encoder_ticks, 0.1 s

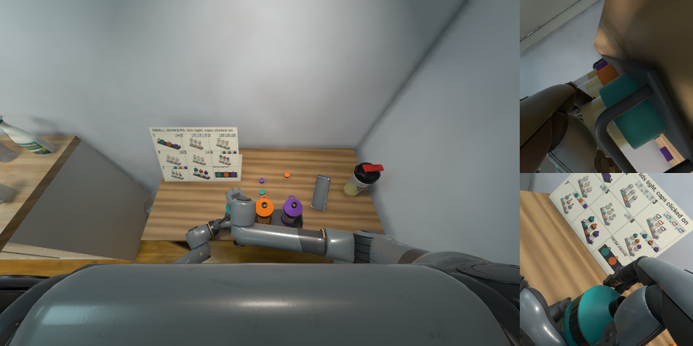R joints 20 18 -78 98 -10 -68 67, 379 101 962, -3 -1 -100, 92 38 -3, 95, tips 16 -9 123, 29 101 125, 6 103 125, -13 40 65. L joints -7 23 -43 57 -20 52 -62, 407 89 872, 92 -38 -13, 38 92 0, 24, tips 17 -22 122, 25 -68 123, 6 -59 121, -14 -67 120. Torso joints 909. Base. Head 0 58. Camera 119 -2 1650, 53 0 -85, 0 -100 0
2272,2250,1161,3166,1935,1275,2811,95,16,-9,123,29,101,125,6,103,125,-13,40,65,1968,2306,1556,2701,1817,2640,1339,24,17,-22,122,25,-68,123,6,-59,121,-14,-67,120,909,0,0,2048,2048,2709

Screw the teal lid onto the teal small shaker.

2376,2347,1119,3209,2127,1463,2574,95,16,-10,123,29,102,125,6,103,125,-13,40,67,1969,2307,1555,2700,1816,2640,1340,9,20,-61,108,23,-45,117,6,-57,121,-15,-63,120,910,0,0,2048,2048,2709
